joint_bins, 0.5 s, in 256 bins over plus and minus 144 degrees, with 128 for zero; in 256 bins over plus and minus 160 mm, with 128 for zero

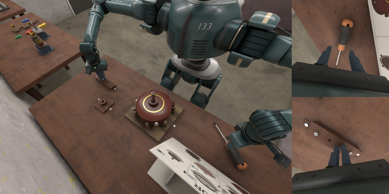R joints 109 80 -124 115 -94 74 -11, 371 -385 35, 0 0 -100, 71 -70 0, 9. L joints 120 86 -127 129 -92 89 97, 300 363 76, -10 6 -99, 81 -58 -12, 50. Torso joints 378. Base. Camera 604 220 623, -39 -41 -82, -64 77 -8

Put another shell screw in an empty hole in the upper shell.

130 128 130 129 130 131 127 0 128 128 128 128 128 128 128 116 128 128 128 128
